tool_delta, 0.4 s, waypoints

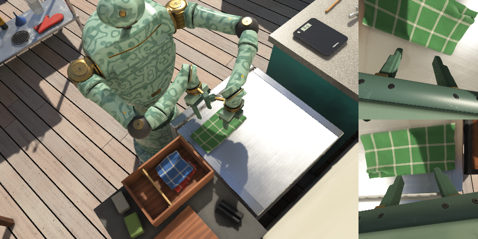R 0 1081 629, 27 91 -33, -66 -7 -75, 60. L 111 1070 568, 1 100 -2, 64 1 76, 59. Base. Camera 1177, -9 87 48, 99 10 0

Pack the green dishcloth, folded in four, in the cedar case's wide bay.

R501486504501500517500 L495482504499502517500 B500500500
